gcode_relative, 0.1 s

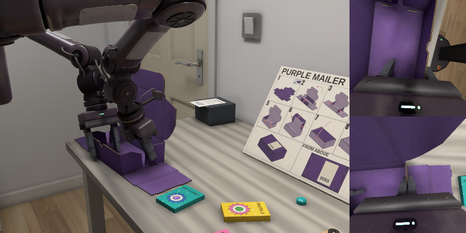R 460 -97 877, 38 -3 -93, -9 -100 0, 3. L 410 60 859, -6 -35 -94, -100 4 5, 69. Base. Camera -93 -834 1269, 63 72 -30, 75 -66 -2

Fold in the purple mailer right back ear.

T1 G91 G1 X0.0 Y0.0 Z0.0 A0.0 B0.0 C0.0 S0.0
T2 G91 G1 X0.0 Y0.0 Z0.0 A0.0 B0.0 C0.0 S69.9
